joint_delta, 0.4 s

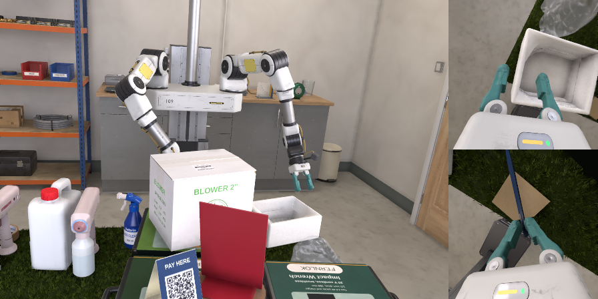R joints 24 101 39 87 -138 22 -120, 447 -29 62, 29 29 -91, 71 -71 0, 5. L joints 17 73 -16 102 -31 -36 -151, 458 396 159, 57 14 -81, 24 -97 0, 46. Torso joints 835. Camera 1711 -224 705, -93 22 -30, 20 98 8

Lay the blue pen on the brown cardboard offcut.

R472564492416480476503501
